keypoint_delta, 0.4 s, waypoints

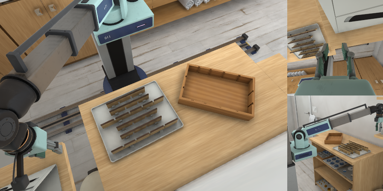R -298 534 104, 0 100 0, -97 0 -25, 39. Base. Camera 831, -3 88 47, 100 4 0

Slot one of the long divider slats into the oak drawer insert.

R589520540489500473515500527
